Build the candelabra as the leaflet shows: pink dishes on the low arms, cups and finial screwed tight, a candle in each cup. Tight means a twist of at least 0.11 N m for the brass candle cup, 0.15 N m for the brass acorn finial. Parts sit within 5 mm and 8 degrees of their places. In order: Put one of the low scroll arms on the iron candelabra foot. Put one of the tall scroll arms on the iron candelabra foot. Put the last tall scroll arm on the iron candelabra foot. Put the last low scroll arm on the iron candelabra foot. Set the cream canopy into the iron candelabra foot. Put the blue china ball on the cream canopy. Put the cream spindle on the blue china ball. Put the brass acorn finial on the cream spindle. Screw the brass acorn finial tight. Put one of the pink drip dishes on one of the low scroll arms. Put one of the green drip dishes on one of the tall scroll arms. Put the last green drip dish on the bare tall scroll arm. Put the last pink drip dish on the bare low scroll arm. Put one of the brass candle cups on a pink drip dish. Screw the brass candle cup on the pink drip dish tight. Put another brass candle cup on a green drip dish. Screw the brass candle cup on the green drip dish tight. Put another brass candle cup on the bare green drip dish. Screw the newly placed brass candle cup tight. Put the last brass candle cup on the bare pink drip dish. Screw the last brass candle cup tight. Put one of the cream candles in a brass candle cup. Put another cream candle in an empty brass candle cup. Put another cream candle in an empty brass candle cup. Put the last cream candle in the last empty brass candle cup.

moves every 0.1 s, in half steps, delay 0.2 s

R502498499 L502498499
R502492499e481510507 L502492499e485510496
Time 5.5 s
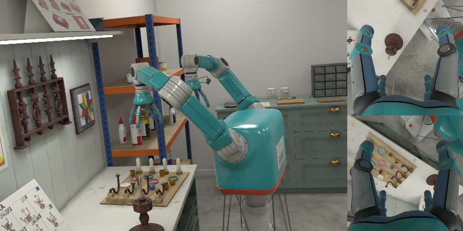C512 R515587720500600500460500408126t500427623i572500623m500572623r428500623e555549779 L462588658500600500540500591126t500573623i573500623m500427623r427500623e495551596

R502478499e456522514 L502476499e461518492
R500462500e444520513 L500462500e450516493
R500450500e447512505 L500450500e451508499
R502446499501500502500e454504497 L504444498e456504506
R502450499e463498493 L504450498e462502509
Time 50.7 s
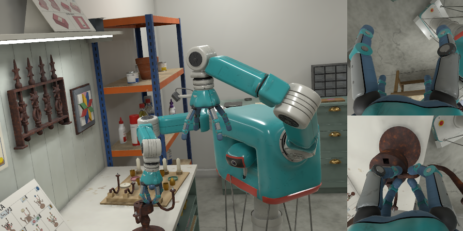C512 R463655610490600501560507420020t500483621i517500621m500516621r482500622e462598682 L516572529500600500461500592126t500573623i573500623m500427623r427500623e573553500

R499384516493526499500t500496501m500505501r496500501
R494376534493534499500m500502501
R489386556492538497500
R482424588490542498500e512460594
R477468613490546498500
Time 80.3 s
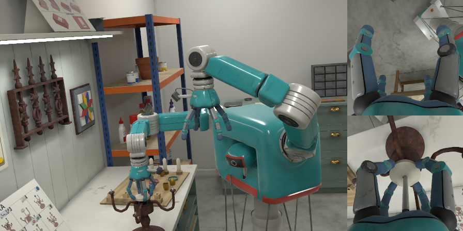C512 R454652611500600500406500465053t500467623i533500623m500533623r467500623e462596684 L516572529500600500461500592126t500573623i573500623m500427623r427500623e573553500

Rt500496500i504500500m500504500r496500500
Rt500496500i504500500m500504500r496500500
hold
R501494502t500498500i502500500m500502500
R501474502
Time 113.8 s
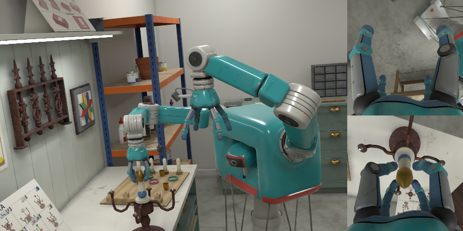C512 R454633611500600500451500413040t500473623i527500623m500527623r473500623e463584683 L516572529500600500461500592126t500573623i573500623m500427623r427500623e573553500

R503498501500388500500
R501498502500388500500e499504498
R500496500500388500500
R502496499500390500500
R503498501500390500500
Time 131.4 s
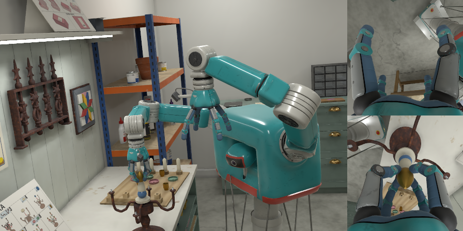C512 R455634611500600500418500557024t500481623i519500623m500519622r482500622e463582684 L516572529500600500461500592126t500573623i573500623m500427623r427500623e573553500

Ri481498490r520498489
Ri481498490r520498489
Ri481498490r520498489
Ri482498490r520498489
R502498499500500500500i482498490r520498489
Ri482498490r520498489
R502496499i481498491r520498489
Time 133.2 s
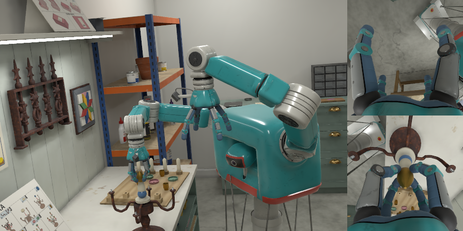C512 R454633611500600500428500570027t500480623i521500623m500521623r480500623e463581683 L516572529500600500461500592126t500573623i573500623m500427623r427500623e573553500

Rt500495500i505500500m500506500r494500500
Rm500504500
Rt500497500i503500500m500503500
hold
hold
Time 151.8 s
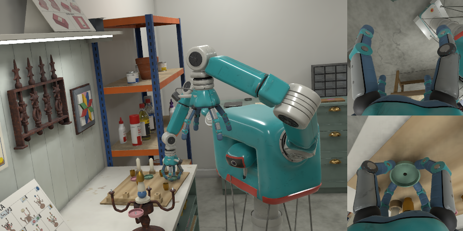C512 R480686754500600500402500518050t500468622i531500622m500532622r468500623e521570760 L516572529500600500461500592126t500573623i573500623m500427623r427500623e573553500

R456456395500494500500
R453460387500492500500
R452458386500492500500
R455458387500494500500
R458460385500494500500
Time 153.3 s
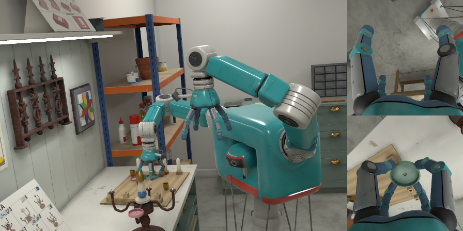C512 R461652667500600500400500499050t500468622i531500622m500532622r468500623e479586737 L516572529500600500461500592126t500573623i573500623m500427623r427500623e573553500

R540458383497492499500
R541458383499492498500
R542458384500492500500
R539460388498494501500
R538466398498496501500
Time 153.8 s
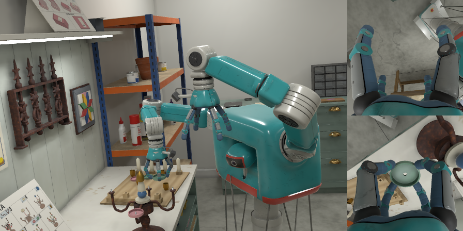C512 R472641634500600500400500491050t500468622i531500622m500532622r468500623e465585707 L516572529500600500461500592126t500573623i573500623m500427623r427500623e573553500

R527486427500496500500
R517508456
R507510483
R503502496
R501498502
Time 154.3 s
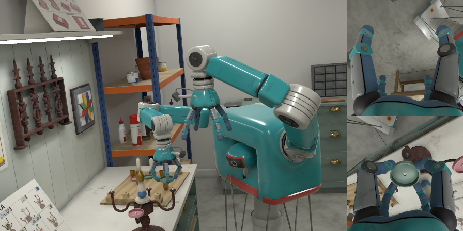C512 R480637611500600501401500487050t500468622i531500622m500532622r468500623e463583682 L516572529500600500461500592126t500573623i573500623m500427623r427500623e573553500

hold
hold
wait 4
R504498500
R508500498499500503500
R509502496
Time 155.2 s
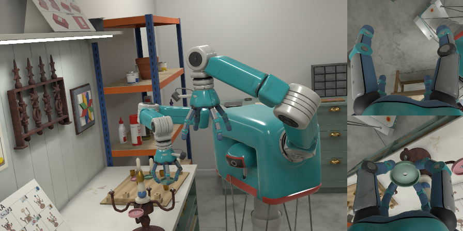C512 R480637611500600500401500487050t500468622i531500622m500532622r468500623e463584682 L516572529500600500461500592126t500573623i573500623m500427623r427500623e573553500

R511502495501500502500
R510502493502500504500
R510502493
R511502495
R509502496
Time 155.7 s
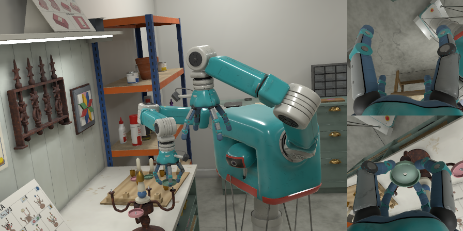C512 R482639609497600501401497487050t500468622i531500622m500532622r468500623e463584679 L516572529500600500461500592126t500573623i573500623m500427623r427500623e573553500

R509504496
R508504494
R508504494
R507504497
R506504499
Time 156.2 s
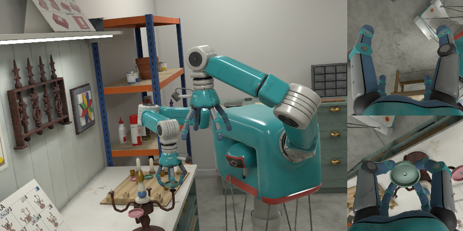C512 R485640607497600501401497487050t500468622i531500622m500532622r468500623e463585677 L516572529500600500461500592126t500573623i573500623m500427623r427500623e573553500

R503504501
R500506500
R500508500
R503508501e500498500
R503506501t500506498i490500497m500490497r511500497
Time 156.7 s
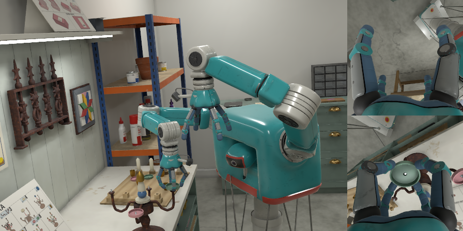C512 R485642607497600501401497487050t500468622i531500622m500532622r468500623e463585676 L516572529500600500461500592126t500573623i573500623m500427623r427500623e573553500

Rt500501500i498500500m500498500r502500500
R501500502t500499500i501500500m500501500r499500500
Rt500498500i502500500m500502500r498500500
Rt500497500i503500500m500503500r497500500
Rt500497500i503500500m500503500r497500500
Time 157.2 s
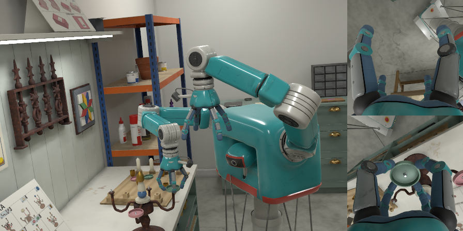C512 R485644607497600500401497487054t500466623i533500623m500534623r466500623e463585676 L516572529500600500461500592126t500573623i573500623m500427623r427500623e573553500

hold
Rt500498500i502500500r498500500
R502498499i502500500m500502500r498500500
hold
Rt500499500i502500500
Rr499500500
hold
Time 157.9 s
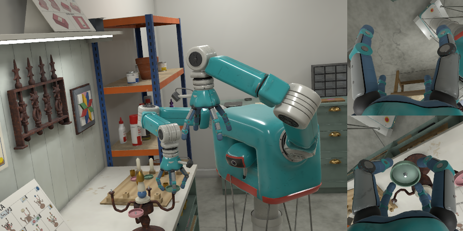C512 R485644607497600501401497487061t500463623i538500623m500538623r463500623e463586676 L516572529500600500461500592126t500573623i573500623m500427623r427500623e573553500

R501488502t500496500i504500500m500504500r496500500
R501464502
R494448516500496500500
R480448547500494500500
R466466578500492500500
R455498601500490500500
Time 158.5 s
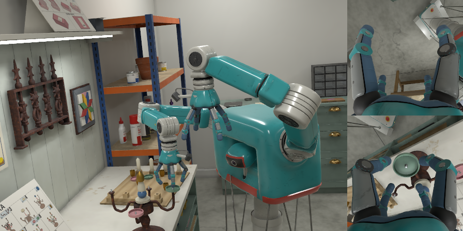C512 R484637609497600500401497485068t500459623i541500623m500541623r459500623e464582678 L516572529500600500461500592126t500573623i573500623m500427623r427500623e573553500

R453520609500488500500i501500501
R451528610500488500500m500500501
R451528610502486499500
R453530611502486499500
R455530610502486499500e546502605
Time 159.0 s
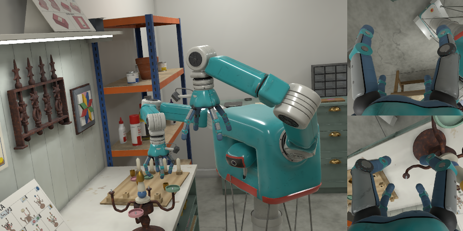C512 R469640640498600500404498474069t500459623i542500623m500542623r459500623e466585713 L516572529500600500461500592126t500573623i573500623m500427623r427500623e573553500

R459528613502486499500
R464528615500486500500
R469528615500484500500
R471528616501484502500
R477528618503484501500
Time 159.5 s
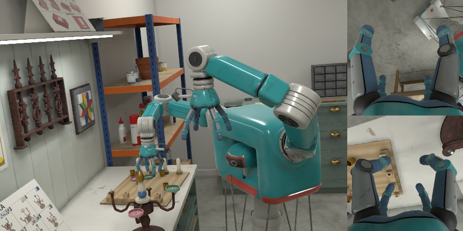C512 R458648671499600500408499461069t500459623i542500623m500541623r459500623e482585740 L516572529500600500461500592126t500573623i573500623m500427623r427500623e573553500

R482528620502484499500
R485528620499484498500
R488528619500484500500
R490528618500486500500
R491530620500486500500
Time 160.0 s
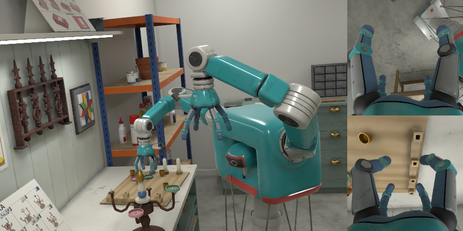C512 R453657704499600500415499448069t500459623i542500623m500541623r459500623e501580754 L516572529500600500461500592126t500573623i573500623m500427623r427500623e573553500

R489530621502484499500
R489528621502484499500
R491528620500486500500
R491528620500488500500
R491528620500488500500
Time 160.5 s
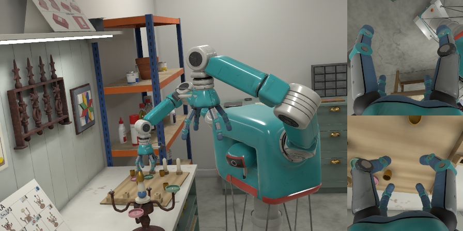C512 R450665733500600500421500438069t500459623i542500623m500541623r459500623e509576758 L516572529500600500461500592126t500573623i573500623m500427623r427500623e573553500

R490528618501488502500
R490528613501488502500
R492530595502490499500
R496536557502494499500
R499534525
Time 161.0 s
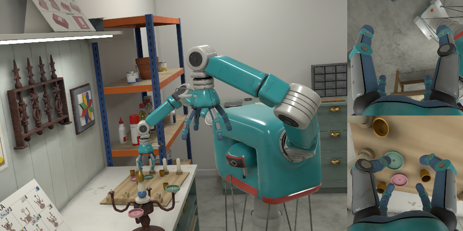C512 R447674767500600500429500430069t500459623i542500623m500541623r459500623e507580758 L516572529500600500461500592126t500573623i573500623m500427623r427500623e573553500

R499516507500498500500
R501502502
hold
hold
hold
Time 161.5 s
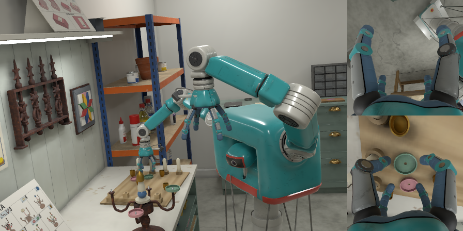C512 R447679771500600500430500429069t500459623i542500623m500541623r459500623e505583758 L516572529500600500461500592126t500573623i573500623m500427623r427500623e573553500

hold
R499496498
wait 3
R502520499
R504542498t500504501i496500500m500496500r504500501
R502550499t500512501i488500500m500488500r512500501
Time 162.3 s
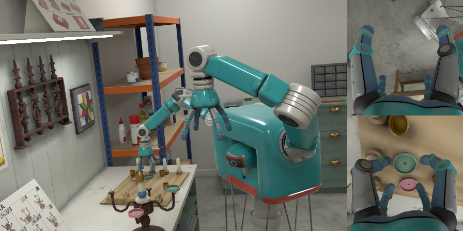C512 R447679770500600500430500429069t500459623i542500623m500541623r459500623e505583758 L516572529500600500461500592126t500573623i573500623m500427623r427500623e573553500

R501544502r512500500e480520492
R503526501t500503499i495500499m500495499r505500499
Rt500506498i490500497m500489497r510500497
Rt500511496i484500495m500483494r516500495
R500498500t500514496i482500494m500481494r518500494
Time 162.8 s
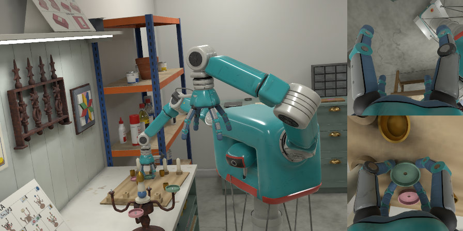C512 R447690770500600500430500429052t500467624i533500624m500533624r467500624e501589757 L516572529500600500461500592126t500573623i573500623m500427623r427500623e573553500

hold
hold
R500472500
R500444496
R497424470
R492418437
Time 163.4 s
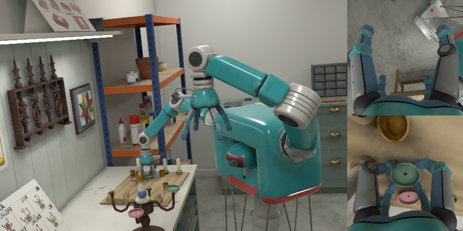C512 R447688770500600500430500429050t500469623i532500623m500532623r469500623e501588757 L516572529500600500461500592126t500573623i573500623m500427623r427500623e573553500

R485434409
R480454390
R479464382500502500500
R480466379
R480464379
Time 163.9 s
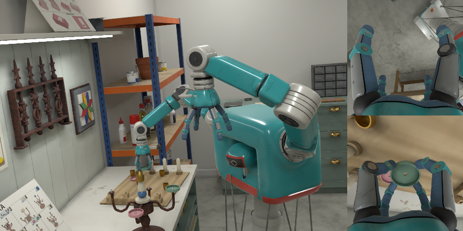C512 R443671751500600500430500429050t500469623i532500623m500532623r469500623e506580757 L516572529500600500461500592126t500573623i573500623m500427623r427500623e573553500

R478464380
R478466380
R480466379
R481464381e443510459
R479464382500502500500
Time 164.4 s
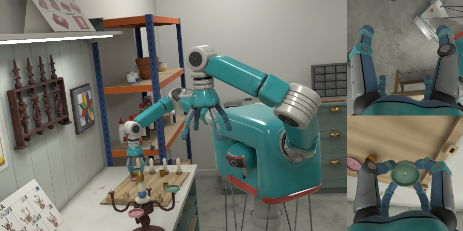C512 R437662718500600500429500429049t500469623i532500623m500532623r469500623e497583753 L516572529500600500461500592126t500573623i573500623m500427623r427500623e573553500

R479464382
R479466382
R478464380498502501500
R480464379
R480464379e446502411
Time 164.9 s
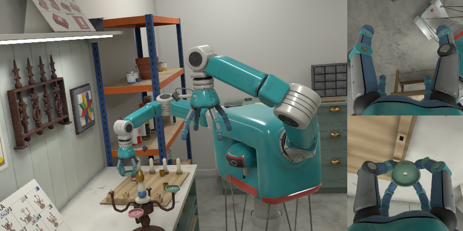C512 R431652682500600500429500430049t500469623i532500623m500532623r469500623e477587734 L516572529500600500461500592126t500573623i573500623m500427623r427500623e573553500

R479464382e451498402
R479464382e460492397
R481464381
R480464379i483499495m500482494r517499494
R479466382i483499495r517499494
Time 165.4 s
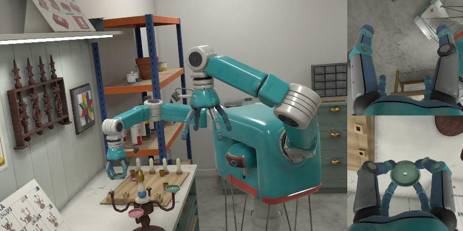C512 R425642649500600500428500431049t500469623i532500623m500532623r469500623e464586707 L516572529500600500461500592126t500573623i573500623m500427623r427500623e573553500

R479466386498502501500i483499495r517499495
R481470396i483499495r517499495
R489490426i483499495r517499495
R494510459i483498495r517498494
R497512484500500500500i483498495r517498494
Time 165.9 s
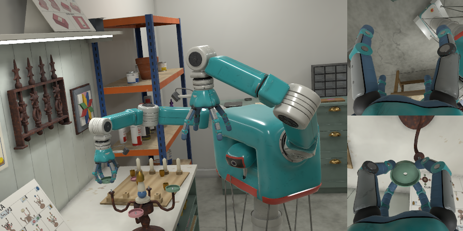C512 R419635618500600500428500431049t500469623i532500623m500532623r469500623e463586675 L516572529500600500461500592126t500573623i573500623m500427623r427500623e573553500

Ri483498495r517498494
Ri483498495r517498495
Ri483498495r517498495
Ri483498495r517498495
Ri483498495r517498494
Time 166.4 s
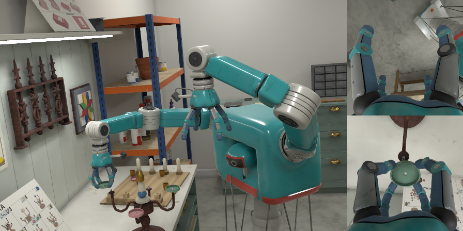C512 R419637614500600500428500431049t500469623i532500623m500532623r469500623e464587672 L516572529500600500461500592126t500573623i573500623m500427623r427500623e573553500

R502496504i483498495r517498494
Ri483498495r517498494
Ri483498494r517498494
R503498501i483498495r517498495
Ri483498495r517498495
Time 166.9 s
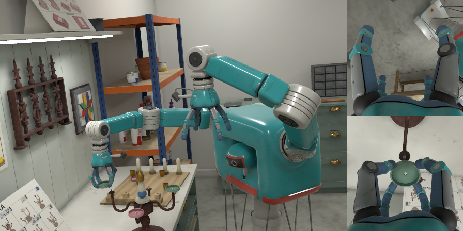C512 R419637615500600500428500431049t500469623i532500623m500532623r469500623e464587672 L516572529500600500461500592126t500573623i573500623m500427623r427500623e573553500

Ri483498495r517498495
R504498500i483498495r517498494
R509500500499500498500i483498495r517498494
R512502501i483498495r517498494
R510502502501500497500i483498494r517498494
R510502502501500497500i483498494r517498494
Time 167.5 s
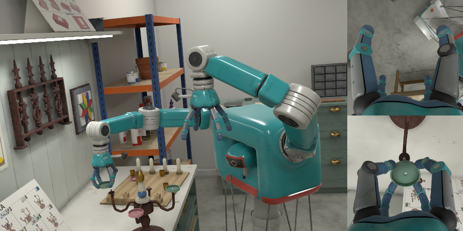C512 R420638615501600500427500431049t500469623i532500623m500532623r469500623e464587673 L516572529500600500461500592126t500573623i573500623m500427623r427500623e573553500

R512502501499500498500i483498494r517498494
R512504501499500498500i483498495r517498494
R510504502i483498495r517498494
R510504502i483497495r517497494
R510504502i483497494r517497494
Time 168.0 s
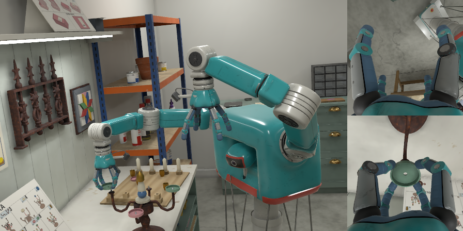C512 R423639615503600500428502431049t500469623i532500623m500532623r469500623e463588675 L516572529500600500461500592126t500573623i573500623m500427623r427500623e573553500

R510504502i483497494r517497494
R507504501i483497494r517497494e500496504
R504504500i483497495r517497494
R504504500i483497495r517497494
R503508501i483497495r517497494
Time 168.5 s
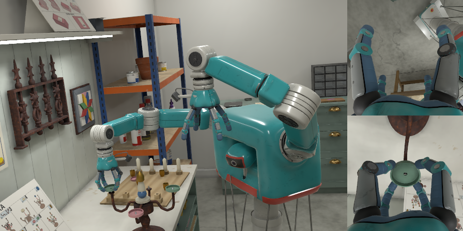C512 R424641615503600500428502431049t500469623i532500623m500532623r469500623e463588676 L516572529500600500461500592126t500573623i573500623m500427623r427500623e573553500

R501508502i483497494r517497494
R502508499t500512496i484497495r516497495
R502504499t500506498i492499498m500491498r508499498
R503500501t500499500i500500501m500500501r500500501
Rt500498500i502500500m500502500r498500500
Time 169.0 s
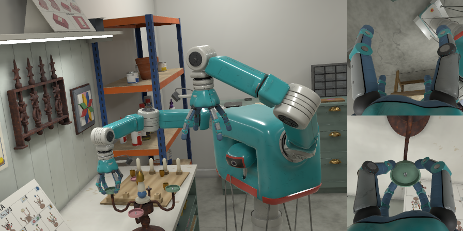C512 R424644615503600500428502431050t500469623i532500623m500532623r469500623e463590677 L516572529500600500461500592126t500573623i573500623m500427623r427500623e573553500

Rt500497500i503500500m500503500r497500500
Rt500496500i504500499m500503499r497500499
Rt500496500i504500500m500504500r495500500
Rr496500500
Rt500498500
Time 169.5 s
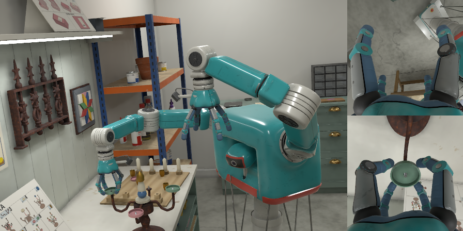C512 R424644615503600500428502431057t500464623i536500623m500535623r465500623e463590677 L516572529500600500461500592126t500573623i573500623m500427623r427500623e573553500

hold
hold
R501470502t500496500i504500500m500504500r496500500
R503446510
R505446547501498502500
R505466589501496502500
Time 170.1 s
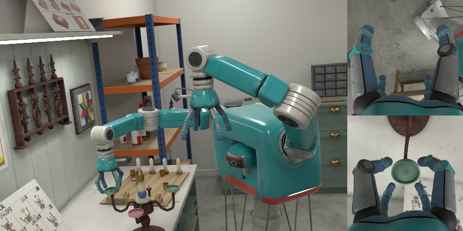C512 R424640615503600499428502431065t500460623i539500623m500539623r461500623e463589677 L516572529500600500461500592126t500573623i573500623m500427623r427500623e573553500

R505496617498496501500e502490619
R506522628500494500500
R508534627500494500500
R507534625500494500500
R506534628500494500500
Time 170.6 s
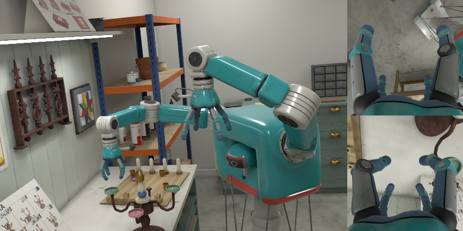C512 R425639645502600499431501428069t500458623i541500623m500541623r459500623e465586707 L516572529500600500461500592126t500573623i573500623m500427623r427500623e573553500

R506534628500494500500
R506532628500494500500e548496590
R506532628501494502500
R506534628503494501500
R505534626502494499500
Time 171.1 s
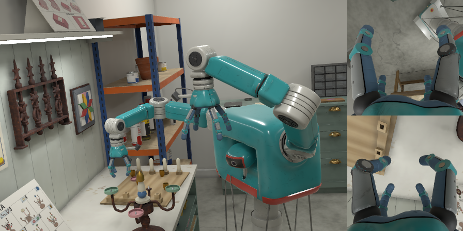C512 R426649680501600499435500424069t500458623i541500623m500541623r459500623e476587733 L516572529500600500461500592126t500573623i573500623m500427623r427500623e573553500

R505534626500494500500
R505534626501492502500
R505532626501492502500
R505532626500494500500
R506534628500494500500
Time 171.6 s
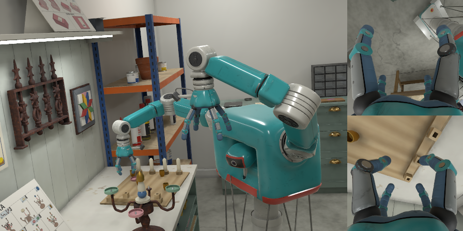C512 R427659715501600500440500420069t500458623i541500623m500541623r459500623e490586748 L516572529500600500461500592126t500573623i573500623m500427623r427500623e573553500

R506534628501494502500
R505532626501494502500
R505532626
R505534622500496500500
R504534611500494500500e489522496
